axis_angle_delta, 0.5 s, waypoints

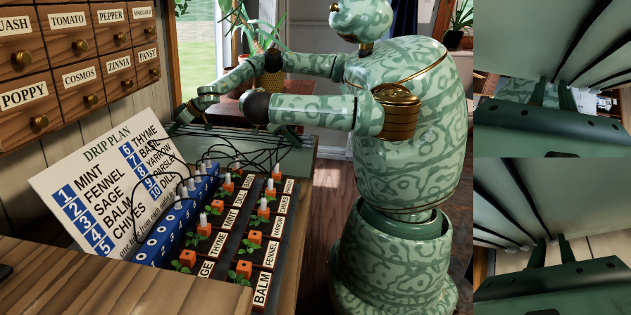R 836 -122 -5, 73 -2 -69, 3 100 0, 25. L 360 -70 -6, -73 11 -67, -17 -99 1, 25. Base. Camera 399 1019 463, 14 -89 -44, -99 -16 -1

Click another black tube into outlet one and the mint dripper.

right position: 1.7 -0.1 -0.1; rotation: 0.00 0.09 -1.00 0.5
left position: -1.7 0.3 -0.1; rotation: 0.01 0.07 1.00 0.5
base: 0.0 0.0 0.0
